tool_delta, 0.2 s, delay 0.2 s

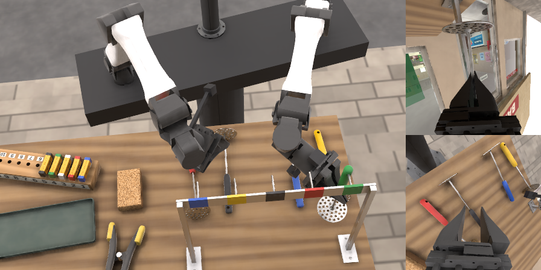R -36 1094 711, 45 88 13, 74 -28 -62, 32. L 231 1061 523, 71 22 -67, 69 -7 72, 3. Camera 1228, -6 83 56, 100 8 0

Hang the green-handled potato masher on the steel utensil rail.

R500500500 L500498503499501500497
